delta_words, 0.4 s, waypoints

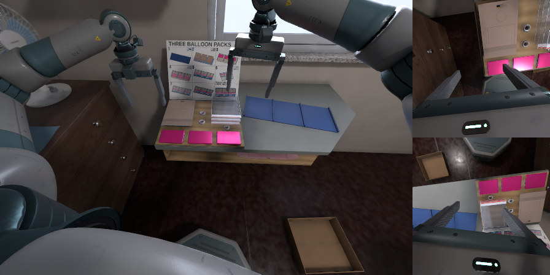R 150 308 480, 0 100 0, -95 0 30, 128. L -243 382 509, 5 100 -2, 100 -5 -3, 128. Base. Head 18 50. Camera 545, 0 77 64, 100 0 0

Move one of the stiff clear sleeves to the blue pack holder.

R right 0 tipaway 0 L right 8 up 11 away 9 tipaway 1 tipleft 2 B500500500
